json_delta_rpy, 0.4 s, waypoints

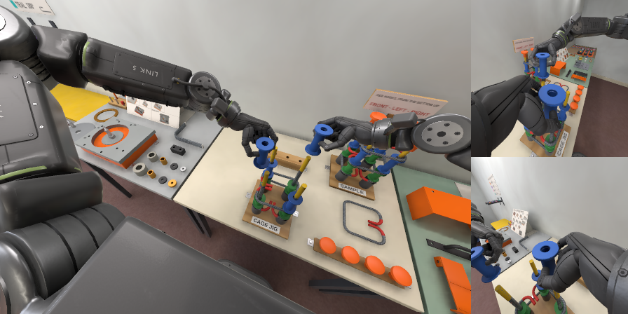R 475 -46 349, -35 68 -65, 89 46 0, 10, tips 16 22 91, 15 53 92, 6 37 54, -9 35 48, -18 35 43. L 380 65 342, -45 -51 -73, -75 66 0, 10, tips 14 -22 91, 15 -53 92, 5 -37 54, -8 -35 48, -19 -35 43. Base. Camera 123 31 641, 58 25 -78, 40 -92 0

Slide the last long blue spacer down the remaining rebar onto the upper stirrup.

{"right": {"position": {"x": -0.3, "y": -1.4, "z": -6.7}, "grip": 0.00, "thumb": {"thumb_x": -0.9, "thumb_y": 2.2, "thumb_z": -0.8}, "index": {"index_x": 0.9, "index_y": -5.8, "index_z": -2.7}, "middle": {"middle_x": 0.0, "middle_y": 0.0, "middle_z": -0.1}, "ring": {"ring_x": -0.2, "ring_y": 0.2, "ring_z": 0.0}, "little": {"little_x": 0.3, "little_y": 0.0, "little_z": -0.1}}, "left": {"position": {"x": -6.8, "y": -23.9, "z": -2.7}, "rotation": {"roll": 0.5, "pitch": -0.3, "yaw": 1.4}, "grip": 0.00, "thumb": {"thumb_x": -0.5, "thumb_y": -1.9, "thumb_z": -1.3}, "index": {"index_x": 0.9, "index_y": 5.0, "index_z": -1.3}, "middle": {"middle_x": 0.0, "middle_y": 0.0, "middle_z": -0.1}, "ring": {"ring_x": -0.2, "ring_y": 0.7, "ring_z": 0.7}, "little": {"little_x": 0.2, "little_y": 0.0, "little_z": -0.1}}, "base": {"forward": -0.2, "left": 0.0, "turn_left": 0.0}}
